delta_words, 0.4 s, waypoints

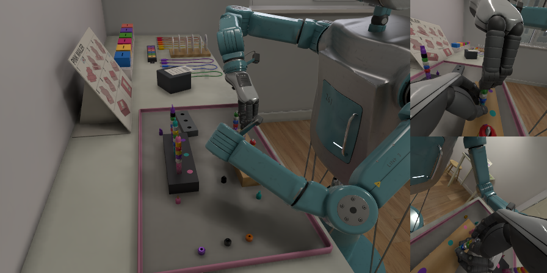R 120 411 727, -1 100 0, 31 0 -95, 9, tips 16 35 124, 24 58 125, 6 59 125. L 118 482 724, 60 67 43, 58 1 -82, 6, tips 15 -36 125, 24 -56 125, 6 -59 125. Base. Camera 547, 1 54 84, 100 -3 0

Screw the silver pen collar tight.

R right 2 cw 38 close 9t501512496i499495498m500493497 L right 0 close 6t502483494i498507498m499509496 B500500500
